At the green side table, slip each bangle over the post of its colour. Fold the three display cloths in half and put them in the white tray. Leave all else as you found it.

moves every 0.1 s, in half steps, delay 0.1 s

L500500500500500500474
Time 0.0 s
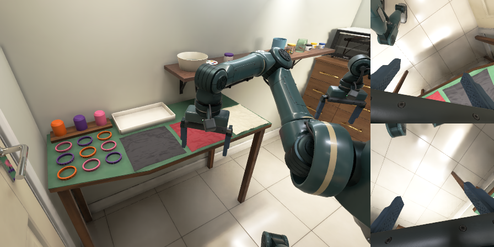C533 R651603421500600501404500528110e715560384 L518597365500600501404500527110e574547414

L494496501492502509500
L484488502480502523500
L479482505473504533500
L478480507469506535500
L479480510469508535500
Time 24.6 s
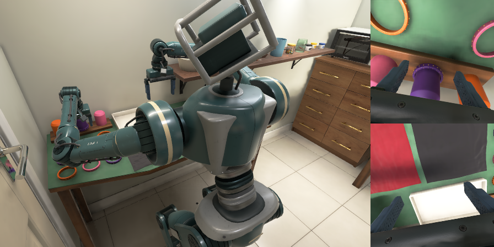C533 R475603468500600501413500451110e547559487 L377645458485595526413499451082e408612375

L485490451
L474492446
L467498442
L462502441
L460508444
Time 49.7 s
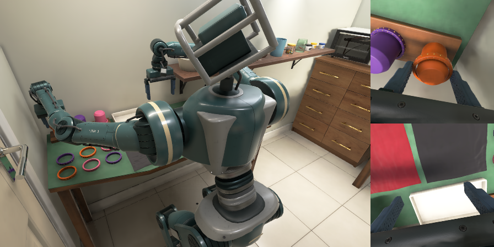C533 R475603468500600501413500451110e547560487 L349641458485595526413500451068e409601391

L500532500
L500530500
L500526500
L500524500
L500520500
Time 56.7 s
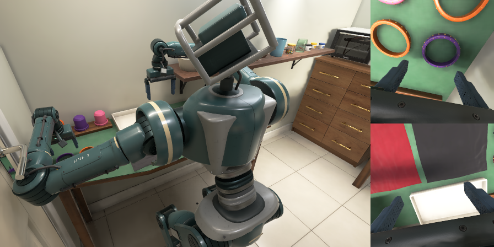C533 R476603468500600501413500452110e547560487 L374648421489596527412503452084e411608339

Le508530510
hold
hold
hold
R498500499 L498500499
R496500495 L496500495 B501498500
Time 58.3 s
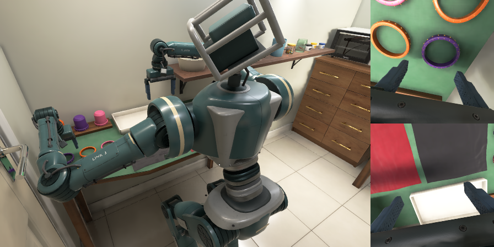C533 R475603468500600501413500452110e546559491 L374648421489596527412503452084e421609344

R487500484 L487500484 B503490500
R490500486 L489500488 B503492500
R492500490 L491500492 B502495499
L496500495 B501497500
hold
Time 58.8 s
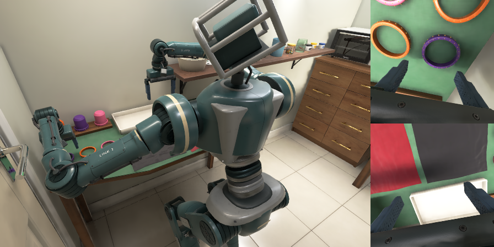C533 R476603468500600501412500452110e546559492 L374648421489596527412503452084e423608346

hold
hold
L500500493
L500502486499498502500
L502506479
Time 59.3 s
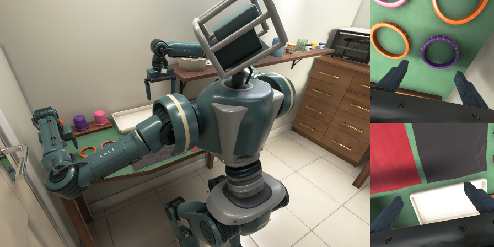C533 R476603468500600501413500451110e546559492 L374648419488596526412502452084e424608345

L503508478501498503500
L502510479499498504500
L500512486
hold
hold
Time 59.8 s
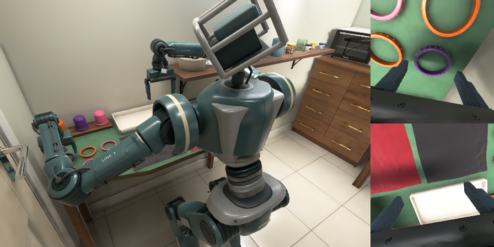C533 R476603468500600501413500452110e546559492 L375651415485596526413500451084e427611342

L500500500
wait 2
L501506503
L499512504
L499516504
L501518503
L500518500
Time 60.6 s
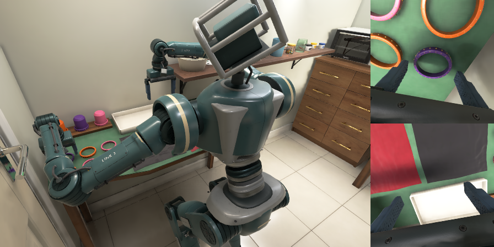C533 R476603468500600501413500451110e546559492 L375653416486596526413500451084e427612342

L500514500
L500510500
hold
hold
hold
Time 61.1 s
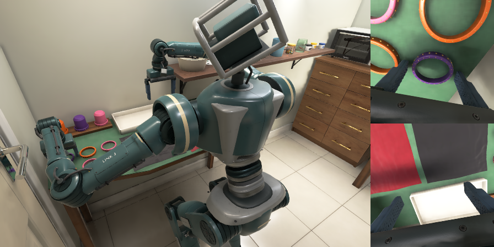C533 R476603468500600501413500451110e546559492 L375656416485596526413500451084e427613342

L500498500500500500496
hold
hold
L500500500500500500496
hold
L500500500500500500496
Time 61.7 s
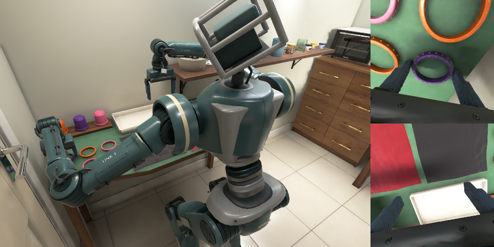C533 R476603468500600501413500451110e546559492 L374656416485596526413500451076e427613342

hold
L500500500500500500496
hold
L500500500500500500496
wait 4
L500488500
L502472501
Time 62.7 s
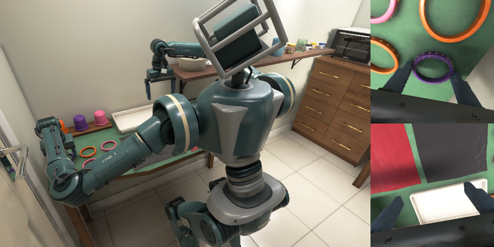C533 R476603468500600501413500451110e546559492 L375655416486596526413500451070e427612342

L501458503
L498452506
L499448512
L499442519
L499440531
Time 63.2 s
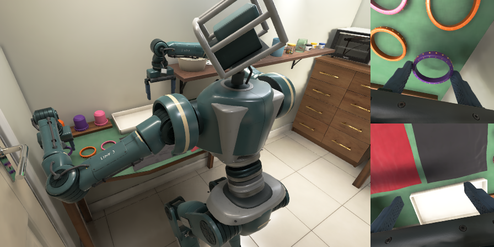C533 R476603468500600501413500452110e546559492 L375643418485596526413500451070e424606344

L496442538
L496454545
L495464550
L497472558
L496476570
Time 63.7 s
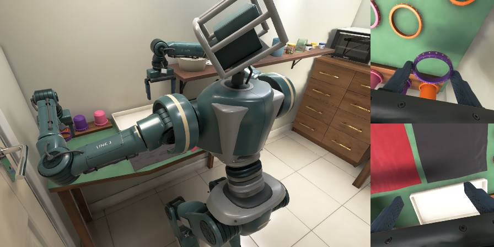C533 R476603468500600501413500451110e546559492 L374632428486596525413500451070e418603355

L495482579
L495488583
L496494582
L496498577
L496502574
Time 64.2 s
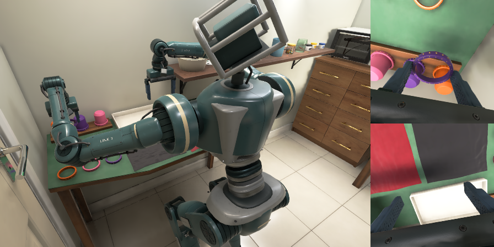C533 R476603468500600501413500451110e546559492 L372629448486596525413500451070e416607378

L496504567
L495506562
L496506555
L496506548500502500500
L498504539
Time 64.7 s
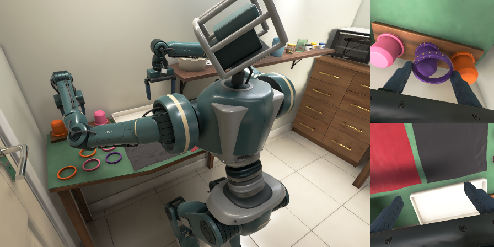C533 R476603468500600501413500451110e546559492 L371630465485596526413500451070e418605394

L497504529
L500502514
hold
hold
L500500500
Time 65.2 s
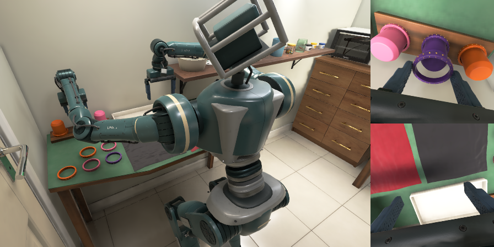C533 R476603468500600501413500451110e546559492 L371631470485596526413500451070e419605398

L499502502
L497508501
L497514501
L497520501
L499520502
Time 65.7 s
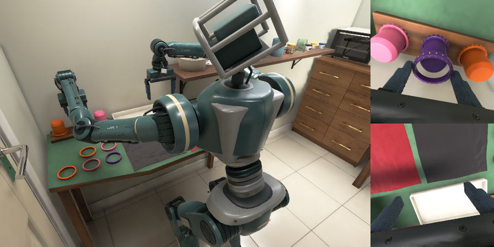C533 R476603468500600501413500451110e546559492 L370633470486596526413500451070e419605398

L500520500500498500500
L500522500
L500524500
L500528500
L500530500
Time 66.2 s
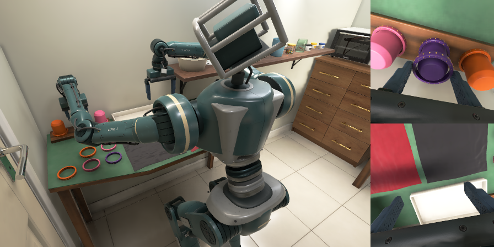C533 R476603468500600501413500452110e546559492 L370639470485596526413500450070e419608397

L500532500
L500530500
L500528500
L500524500
L500520500
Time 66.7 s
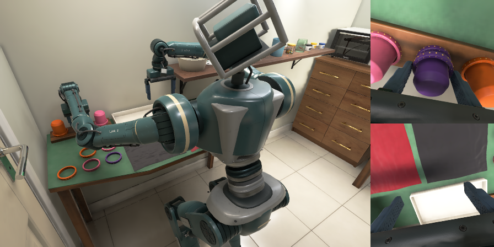C533 R476603468500600501413500451110e546559492 L370646470485596526413500450070e420611396

hold
hold
hold
L500500500500500500514
hold
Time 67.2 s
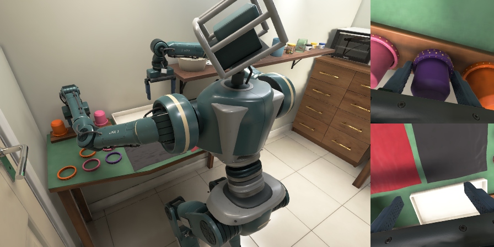C533 R476603468500600501413500451110e546559492 L370648470485596526413500450072e420612396

hold
hold
hold
hold
L506492487
L515484474
